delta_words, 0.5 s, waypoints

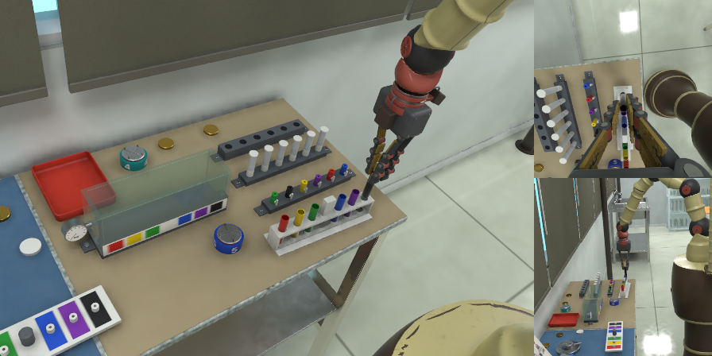R 334 654 740, 1 100 0, 52 -1 -85, 14. Camera 782, 11 69 71, 99 -16 0

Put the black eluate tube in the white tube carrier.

R down 39 away 1 tipaway 0 close 5
